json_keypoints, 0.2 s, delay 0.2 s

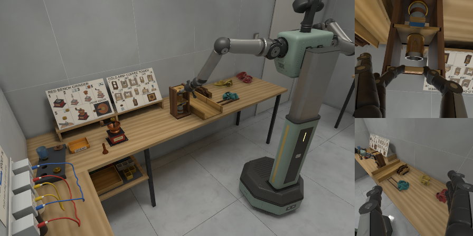R 521 -340 568, 51 79 -34, 85 -52 6, 126, tips 0 -75 145, 23 74 147, 0 74 147, -23 74 147. L 451 690 249, 78 17 -60, -22 97 -1, 29, tips 0 24 144, 23 -87 141, 0 -22 146, -23 -79 145. Base. Camera -1095 1251 997, 81 -26 -52, -32 -95 -3
{"right": {"points": [460.6, -435.3, 609.4, 459.2, -302.4, 563.8, 583.6, -378.5, 572.4], "thumb": [0.0, -75.3, 145.1], "index": [23.0, 73.7, 146.7], "middle": [0.0, 73.7, 146.7], "ring": [-23.0, 73.7, 146.7]}, "left": {"points": [357.4, 669.5, 321.4, 445.4, 713.9, 248.7, 456.4, 666.1, 249.3], "thumb": [0.0, 24.4, 144.0], "index": [23.0, -87.1, 141.2], "middle": [0.0, -22.4, 145.8], "ring": [-23.0, -79.5, 144.9]}, "base": [0.0, 0.0, 0.000]}

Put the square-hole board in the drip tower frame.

{"right": {"points": [461.0, -435.1, 609.3, 459.7, -302.3, 563.6, 584.1, -378.3, 572.3], "index": [23.0, 73.6, 146.8], "ring": [-23.0, 73.6, 146.8]}, "left": {"points": [358.1, 669.7, 318.8, 445.9, 715.4, 246.2, 457.4, 664.7, 246.7], "thumb": [0.0, 26.4, 144.3], "index": [23.0, -87.0, 141.3], "middle": [0.0, -23.8, 146.1], "ring": [-23.0, -79.1, 144.6]}, "base": [0.0, -0.1, 0.000]}
